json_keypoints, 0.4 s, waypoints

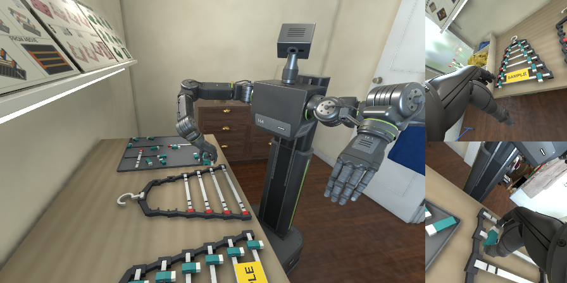R 404 -110 65, 0 -2 -100, -82 57 -1, 28, tips 13 11 105, 13 65 105, 5 38 52, -9 35 47, -18 35 43. L 437 401 269, 0 0 -100, -100 0 0, 81, tips 13 10 103, 18 -89 104, 3 -90 105, -11 -90 102, -24 -88 86. Base. Camera 874 490 523, -57 -70 -42, -78 62 4
{"right": {"points": [403.8, -107.5, 184.7, 423.5, -124.0, 65.1, 384.1, -96.9, 64.4], "thumb": [12.7, 11.2, 104.6], "index": [12.7, 65.4, 105.3], "middle": [5.2, 37.9, 52.4], "ring": [-8.8, 35.1, 47.3], "little": [-18.4, 35.0, 42.6]}, "left": {"points": [437.7, 400.9, 389.3, 387.1, 400.7, 269.5, 487.7, 400.7, 269.2], "thumb": [12.6, 10.4, 103.3], "index": [17.7, -89.1, 104.2], "middle": [3.3, -89.6, 105.2], "ring": [-10.5, -90.1, 102.1], "little": [-23.7, -87.9, 85.7]}, "base": [0.0, 0.0, 0.000]}

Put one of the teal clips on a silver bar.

{"right": {"points": [391.9, -72.9, 163.9, 406.0, -82.3, 44.0, 376.6, -67.7, 43.9], "thumb": [13.7, 27.2, 102.5], "index": [14.7, 49.0, 102.3], "middle": [5.2, 37.4, 52.7], "ring": [-9.0, 35.3, 47.1], "little": [-18.1, 35.0, 42.5]}, "left": {"points": [437.5, 400.6, 389.5, 387.0, 400.5, 269.5, 487.6, 400.5, 269.4]}, "base": [-0.5, 0.0, 0.000]}
